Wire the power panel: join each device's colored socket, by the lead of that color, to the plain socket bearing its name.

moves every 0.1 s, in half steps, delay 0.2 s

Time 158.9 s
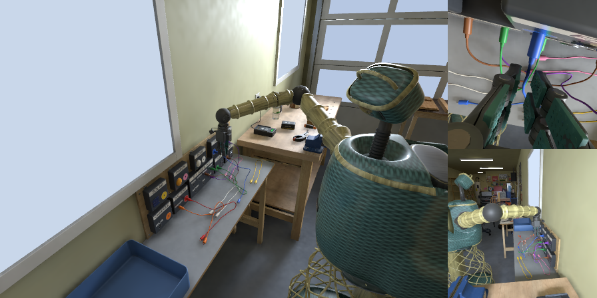C528 R496678577496600502552500586016e611605610

R568530448500440500500e544526514
R557540451500434500500e536530514
R543542456498434499500
R532546459498434499500
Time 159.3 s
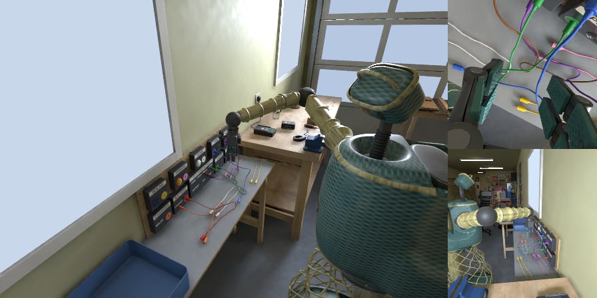C528 R510681567495600501517500598056e621608613

R524546459498434499500
R516546459500434500500
R507548458500434500500e479514500
R504548455500434500500e471516498
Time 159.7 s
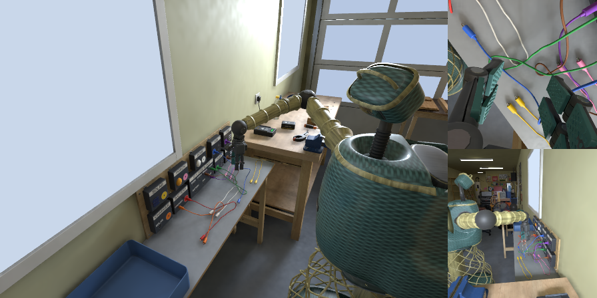C528 R516691558496600498468500595056e624613614

R505548452500434500500e468512497
R507550444499434502500
R509552438498436501500
R510554441498444499500
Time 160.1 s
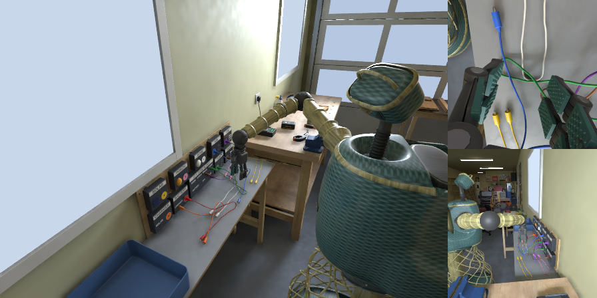C528 R517702548497600497427500569056e618615614

R510552449500458500500e458512493
R507542467500474500500e472516496
R504528485
R502514494
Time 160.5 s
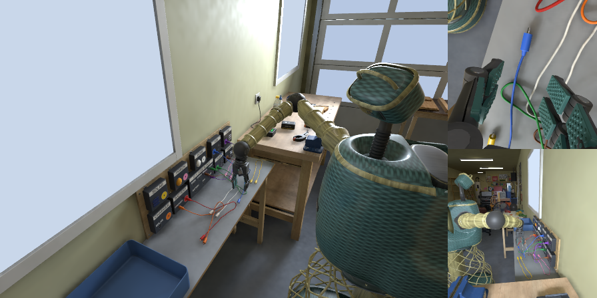C528 R519714537499600496407500537056e608616612

hold
hold
hold
R500514500500498500462
R501532498
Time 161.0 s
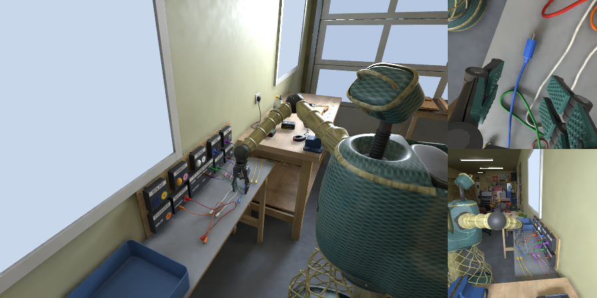C528 R519716536499600496406500535056e606618612

R499540498
R499538498
R501530498
R501522498
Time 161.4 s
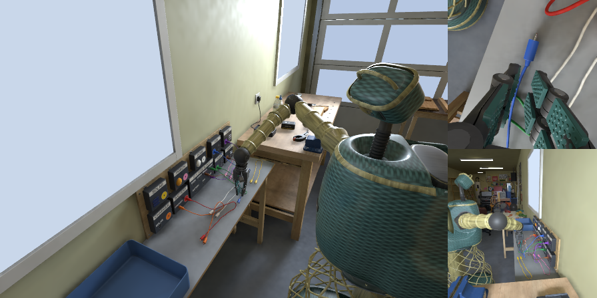C528 R519722535499600496406500534018e604619612

R501514498
R501510498
R500506500e503510503
hold
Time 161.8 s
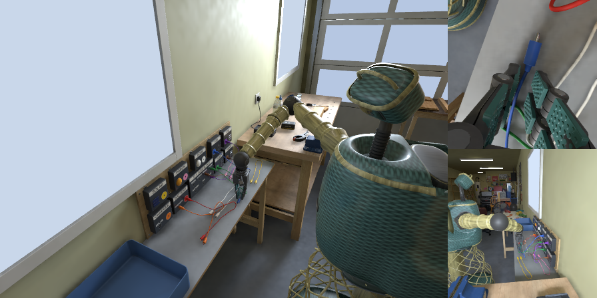C528 R519727535499600496406500534018e602621611

R500502500500500500482
hold
hold
R501500498
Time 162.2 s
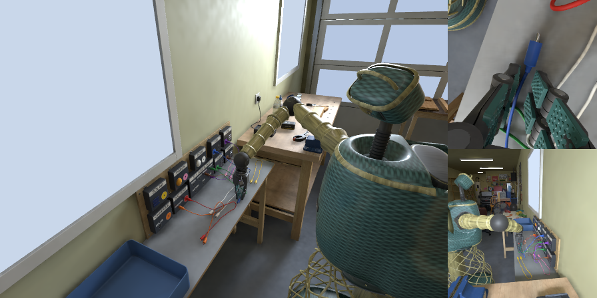C528 R519728535498600496406500534017e602622611

hold
hold
hold
hold
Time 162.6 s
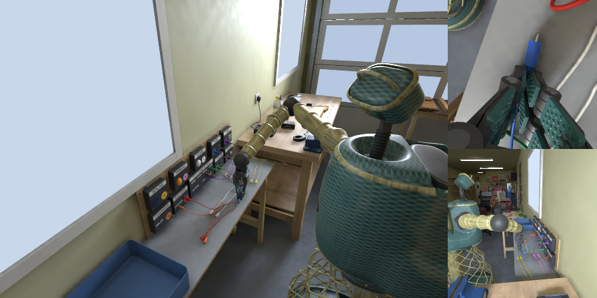C528 R519728535498600496406500534005e602622611

hold
R500498500
R500488500
R498474499
R498450501501510504500
R497430503502522507500
R494422507506538510500e532478505
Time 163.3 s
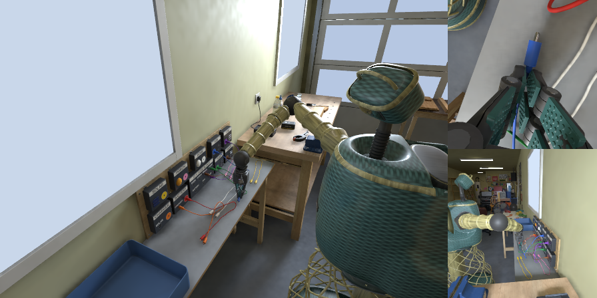C528 R519724535498600496406500535005e603621611

R489428509508552510500
R482442512509558513500
R476454512513558512500
R472468511516558511500e468476487
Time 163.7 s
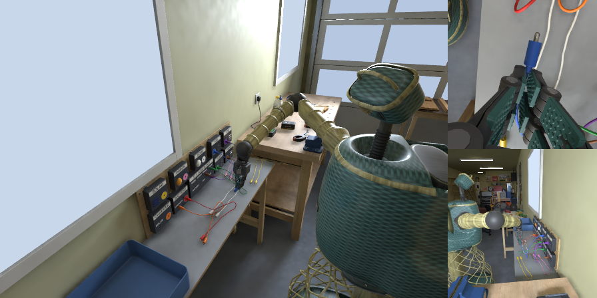C528 R517709537490599502422491562005e609616612

R466478509516558511500e455480483
R462488510516558509500e442478478
R460494510517558507500
R456502509517558505500
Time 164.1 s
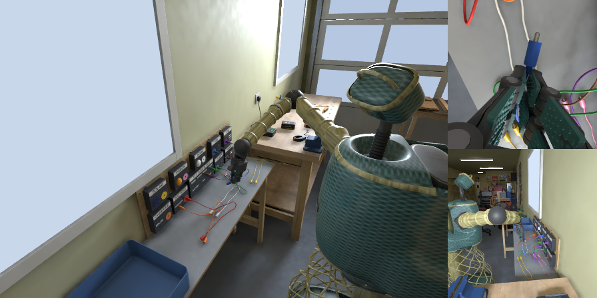C528 R511702540485597518456478587005e604611610

R455506506518558503500e414482460
R450514507518558501500e405494453
R446522508519558499500e402498448
R444536507517558498500e401508444
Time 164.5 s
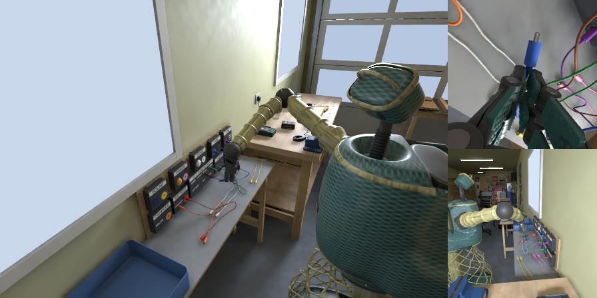C528 R502703542494594534497466594005e587606602

R444544507518556497500e405518445
R443548509516550496500e413526447
R445542512512540495500e426532453
R457530513507522498500
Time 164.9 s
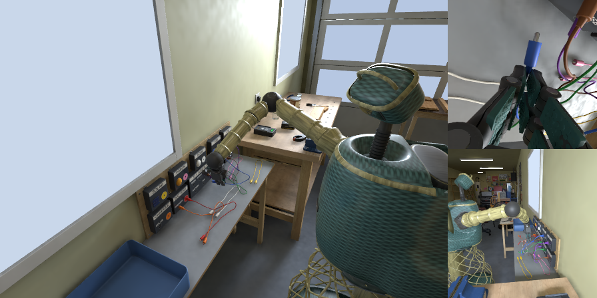C528 R489711544514588545534454582005e566608591

R474514512
R490504506499500502500
hold
hold
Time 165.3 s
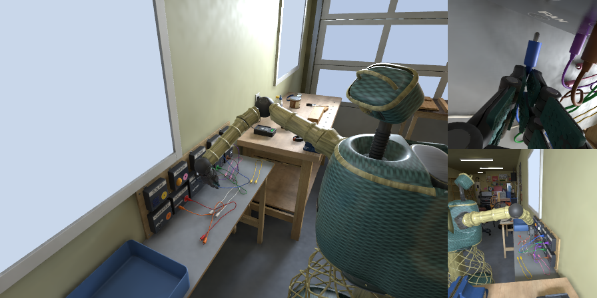C528 R481717547522586546544450574005e556612584

hold
R496502501501502502500
R491504502503504505500
R489506501
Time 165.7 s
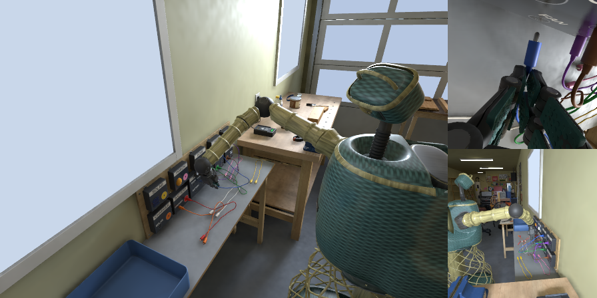C528 R481717547521587545545450574005e555612584

R490504499501500502500
R491502502
R490500506
R490500506
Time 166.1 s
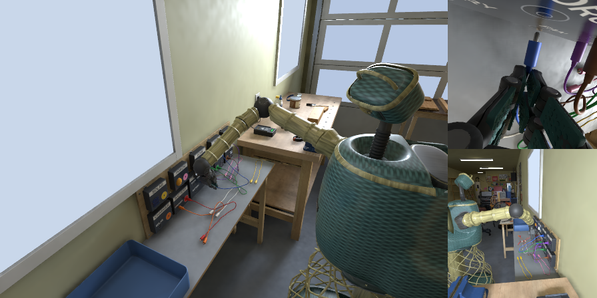C528 R479718547520586546547450573005e554613583

R489500503
R489500503
R488500505
Re499508502
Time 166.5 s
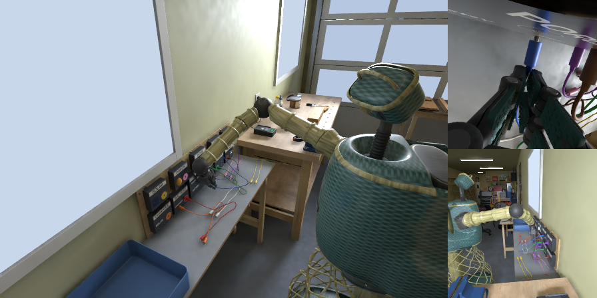C528 R477718548520586546547450573005e553613582

hold
hold
R490502506501500502500
R483502508503500505500
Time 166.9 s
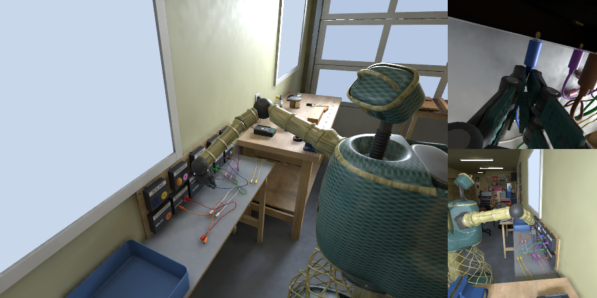C528 R477718548520586546547450573005e553614582

R483502510
R480502511502498507500
R480502511
hold
